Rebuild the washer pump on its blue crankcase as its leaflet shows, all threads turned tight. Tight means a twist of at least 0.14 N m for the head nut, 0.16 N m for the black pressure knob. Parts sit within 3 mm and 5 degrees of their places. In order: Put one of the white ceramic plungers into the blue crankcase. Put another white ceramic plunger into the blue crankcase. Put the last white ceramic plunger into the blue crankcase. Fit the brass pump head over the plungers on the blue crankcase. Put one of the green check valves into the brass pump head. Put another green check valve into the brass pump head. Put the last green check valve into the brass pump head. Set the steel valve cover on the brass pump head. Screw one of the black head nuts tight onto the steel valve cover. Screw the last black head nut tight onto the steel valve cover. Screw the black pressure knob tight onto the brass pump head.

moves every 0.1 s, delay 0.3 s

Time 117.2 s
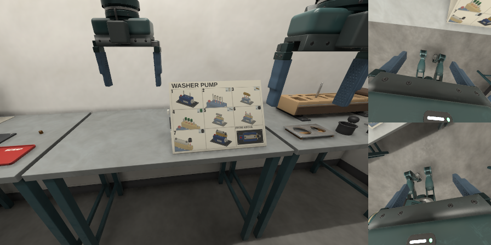C527 R552521306500600501600500501110e603489255 L469519334501600500600499500110e429483274 E500527

hold
R500499500 L500499500
R500495500e500495500 L500495500e500495500
R500490500e500489500 L500490500e500489500
R500485500e500484500 L500485500e500484500
R500481500e500481500 L500481500e500481500
R500476500e499478500 L500476500e501479500
R500474500e499478500 L500474500e502478500
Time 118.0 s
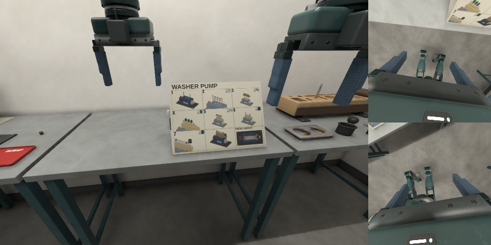C527 R552521306500600501600500501110e603489255 L469519334501600500600499500110e429483274 E500527

R500475500e499478501 L500475500e501479500
R500478500e500479500 L500478500e500479500
R500479500e500479500 L500479500e500479500
R500479500e500479500 L500479500e500479500
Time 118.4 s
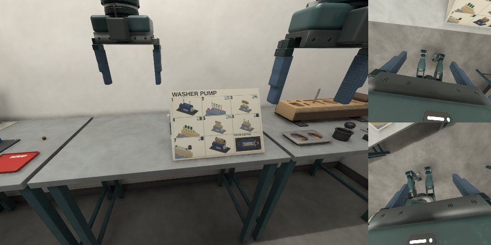C527 R552519306500600501600500501110e603488255 L469518334501600500600499500110e430482274 E500527

R500480500e500479500 L500480500e499479500
R500480500e500479500 L500480500e500479500
R500480500e500479500 L500480500e500479500
R500479500e500479500 L500478500e500479500
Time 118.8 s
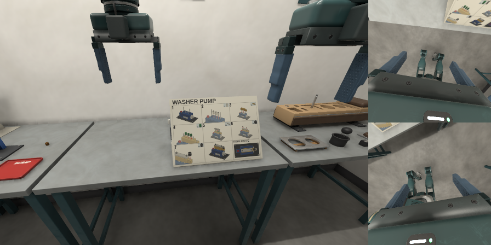C527 R552519306500600501600500501110e602488255 L469517334501600500600499500110e429482274 E500527

R500480500e500479500 L500479500e499479500
R500479500e500479500 L500479500e500479500
R500480500e500479500 L500480500e500479500
R500479500e500479500 L500480500e500479500
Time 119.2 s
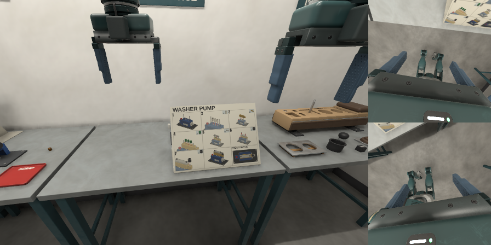C527 R552519306500600501600500501110e602488255 L469517334501600500600499500110e429482274 E500527

R500479500e500479500 L500479500e500479500
R500479500e500479500 L500479500e500479500
R500479500e500479500 L500479500e500479500
R500479500e500479500 L500479500e500479500
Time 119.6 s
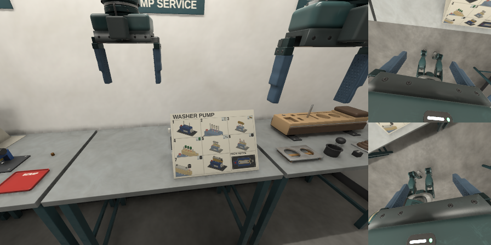C527 R552520306500600501600500501110e602489255 L469518334501600500600499500110e429483274 E500527

R500480500e500479500 L500479500e500479500
R500479500e500479500 L500479500e500479500
R500479500e500479500 L500480500e500479500
R500481500e501480500 L500482500e499479500
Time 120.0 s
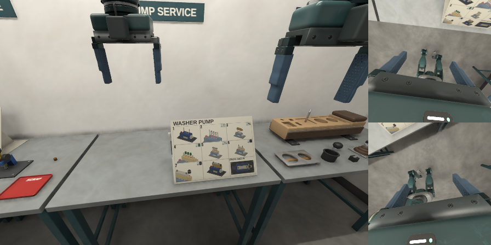C527 R552519306500600501600500501110e602488255 L469518334501600500600499500110e429482274 E500527

R500486500e503481500 L500486500e497480500
R500492500e502488500 L500491500e498486500
hold
hold
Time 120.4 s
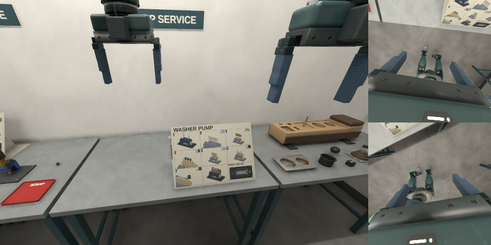C527 R552520306500600501600500501110e603489255 L470518334501600500600499500110e429483274 E500527

hold
hold
L500499500
R500499500 B504498501
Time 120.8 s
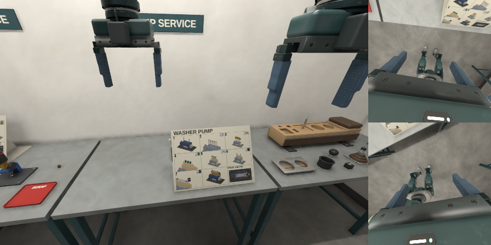C527 R552522306500600500600500501110e603490255 L469520334501600500600499500110e429483274 E500527

B512496502
B521492503
B530489505
B538486506
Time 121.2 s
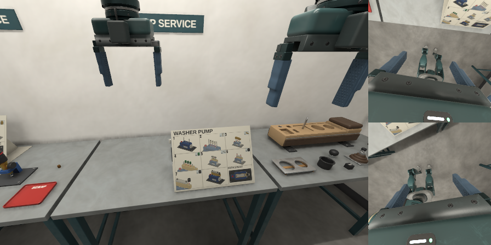C527 R552521306500600501600500501110e603490255 L470519334501600500600499500110e429484274 E500527

B545483507
B551481508
B557479510
B561478510
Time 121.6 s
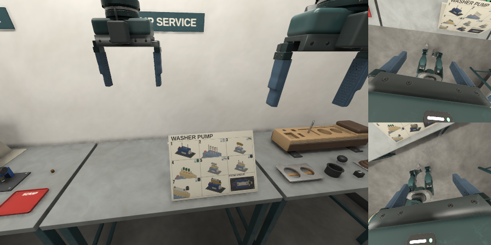C527 R552521306500600501600500501110e603489255 L470519334501600500600499500110e429483274 E500527

B564477510
B566476511
B567475511
B567475511
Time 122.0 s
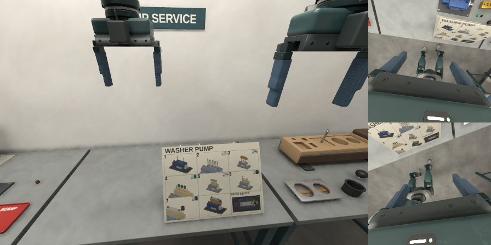C527 R552521306500600501600500501110e602489251 L469519334501600500600499500110e428483270 E500527

B565476511
B562478511
B559479510
B554480508
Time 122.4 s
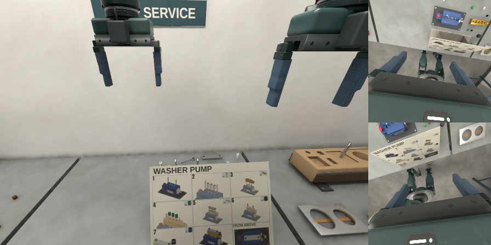C527 R552521306500600501600500501110e602489251 L469519334501600500600499500110e428483270 E500527

B548482507
B541485507
B534488506
B526490504
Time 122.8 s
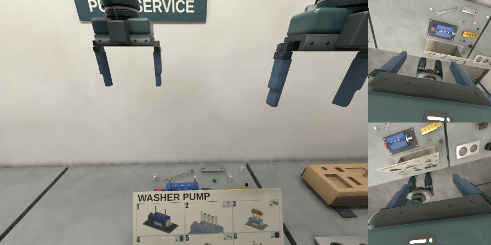C527 R552521306500600500600500501110e602489252 L470519334501600500600499500110e428483271 E500527

B517493503
B508497502
hold
hold
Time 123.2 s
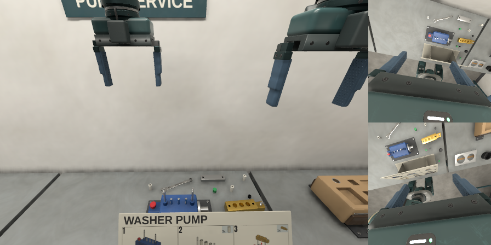C527 R552521306500600500600500501110e603489254 L469519334501600500600499500110e429483273 E500527

hold
hold
hold
E504512
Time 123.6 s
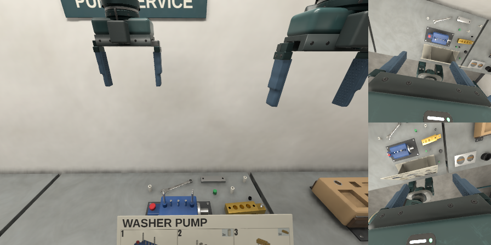C527 R552521306500600501600500501110e603489255 L470519334501600500600499500110e429484274 E500527

E513536
E522561
E526571
E521558
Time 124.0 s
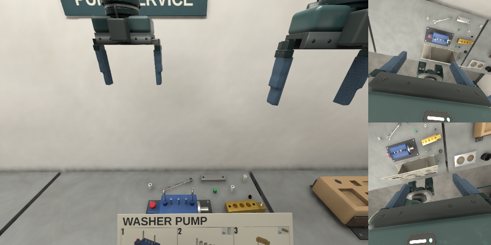C528 R553521305500600501600500500110e603489254 L470519335501600500600499499110e429483274 E500528

hold
hold
hold
hold
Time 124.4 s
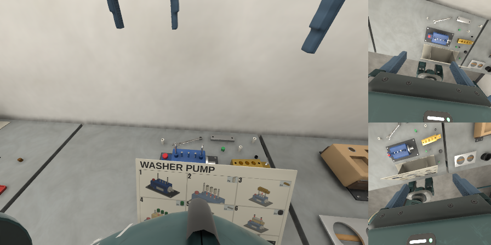C544 R561514302500600501599500490110e606482246 L482512339501600500599499489110e435476283 E506544

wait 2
L500501500500500500460
L500506502500499500460e496504504
L499514505500496500460e492507508
L498527509500492500460
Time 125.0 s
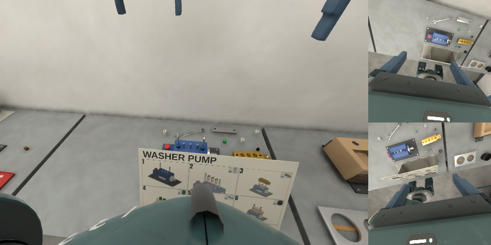C545 R561513302500600501599500489110e606482245 L482511340501600500599499488109e435476284 E506545

L497540513500488500460e488513513
L496552517500483500460e487519518
L496559519500479500463e487524522
L495563520500478500500e487530525
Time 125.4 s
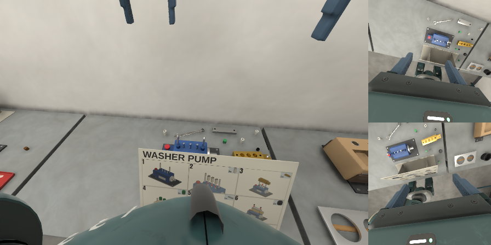C545 R561513302500600501599500489110e606482245 L482518342501600500600499494077e433478287 E506545

L495563520500478500500e491530523
L496563520501477500500e496529521
L496563520501477500500e498530521
L496563520500478500500e499534521
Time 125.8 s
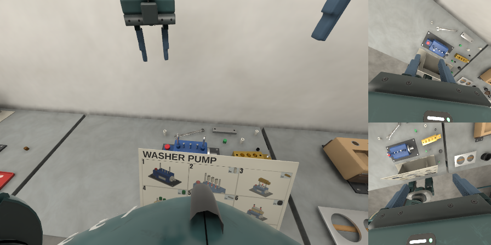C545 R561513302500600501599500489110e606482245 L480541349500600500598500522041e427488296 E506545

L495562521500478500500e501537521
L495562521501478500500
L496563520501478500500e506540517
L496563519501478500500e509542516
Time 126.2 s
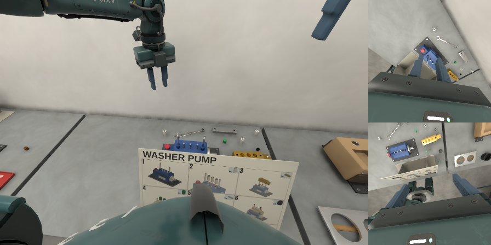C545 R561513302500600501599500489110e606482245 L479568358500600500585500553031e426501305 E506545

L496563518500478500500
L497563515501478500500e513543511
L498564511501480500500e512546508
L499559506501485500500
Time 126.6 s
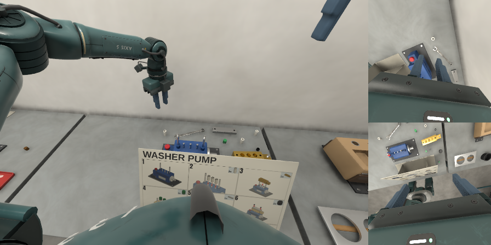C545 R561513302500600501599500489110e606482245 L477595366500600500563500577031e429518312 E506545

L499550503501492500500
L500535501501497500500
L500522500500499500500
L501510500
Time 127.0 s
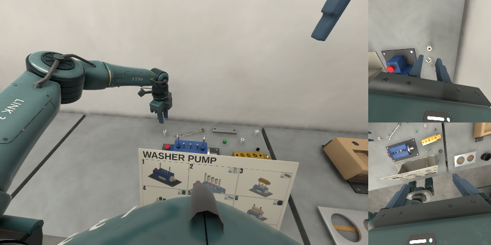C545 R561513302500600501599500489110e606482245 L476622371500600500539500592031e435537316 E506545

hold
hold
hold
hold
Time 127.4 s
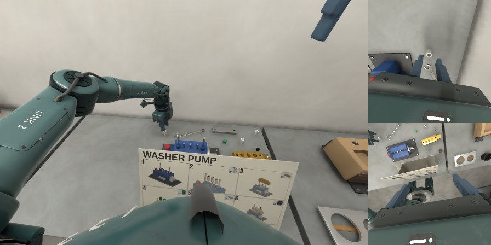C545 R561513302500600501599500489110e606482245 L476633371500600500536500593031e438544316 E506545

L499505500
L499511500
L500519499
L500523499
L500520500
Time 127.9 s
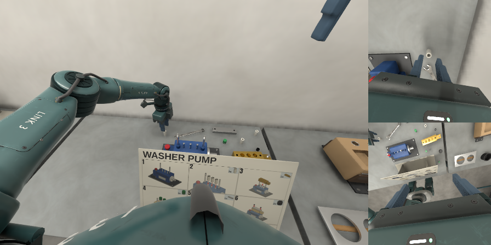C545 R561513302500600501599500489110e606482245 L476634371500600500536500593031e438545316 E506545

L500513501
L500506500
hold
hold
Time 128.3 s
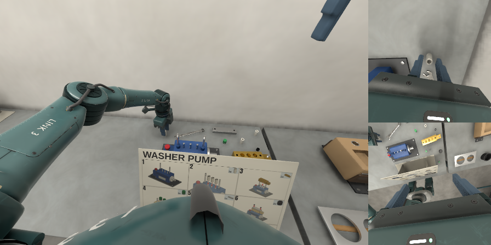C545 R561513302500600501599500489110e606482245 L476642371500600500536500593031e440551315 E506545

hold
L500500500500500500478
hold
hold
hold
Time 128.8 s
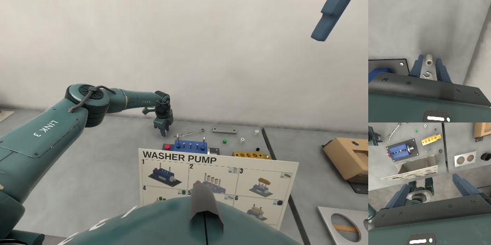C545 R561513302500600501599500489110e606482245 L476643371500600500536500593031e441552315 E506545

hold
hold
L500497500500500500495
L500490500
L502477498500499500500
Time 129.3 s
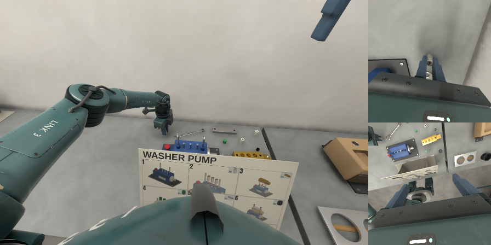C545 R561513302500600501599500489110e606482245 L476643371500600500536500593014e441552315 E506545

L506462492500498500500
Re499500500 L511452483500496500500e484456501
L518447474500494500500
L523447467500492500500
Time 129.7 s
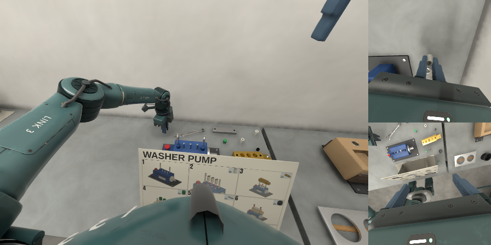C545 R561513302500600501599500489110e606482245 L476637370500600500535500594014e439548315 E506545

L526448463499492500500
L527450461499492500500
L527450461499492500500
L528458461500492500500e507465491
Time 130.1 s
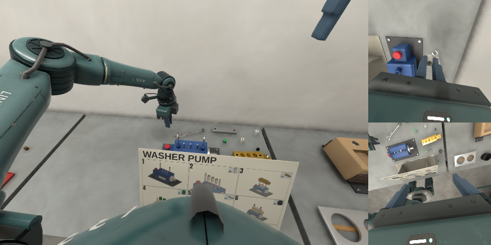C545 R561513302500600501599500489110e606481245 L486612357500600501526499597014e432524314 E506545

L530473459500492500500e513472492
L525499466499494500500e515488497
L514528482499497500500
L504540495
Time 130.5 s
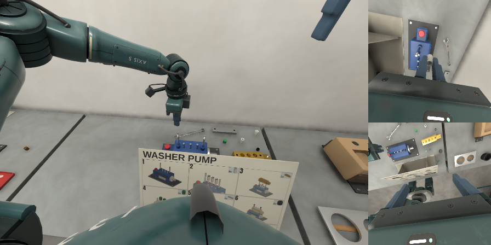C545 R561513302500600501599500489110e606482245 L497595340500600501514499599014e434510310 E506545

L500533499
L500517500
hold
hold
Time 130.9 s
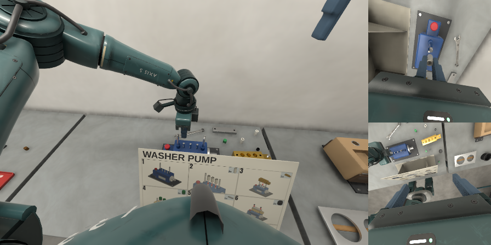C545 R561513302500600500599500489110e606481245 L501606335500600500512500599014e438513312 E506545

hold
L499505499
L499509498
L500512499
L500512500
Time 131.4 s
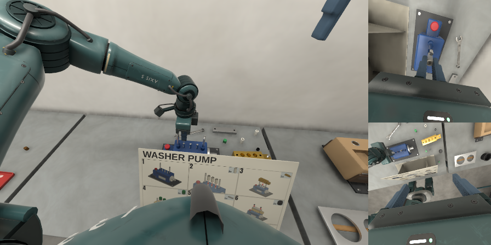C545 R561513302500600501599500489110e606481245 L501608335500600500512500599014e439516313 E506545

L500517500
L500521500
L500522500e501518504
L500516500e498516503
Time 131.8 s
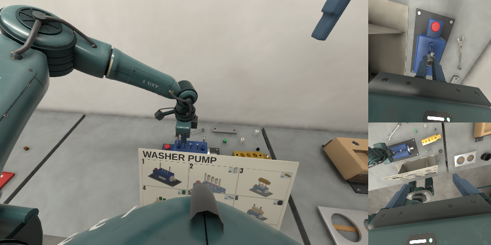C545 R561513302500600501599500489110e606481245 L500613335500600500512500599014e440518313 E506545

L500508500e498511502
Le500504501
hold
hold
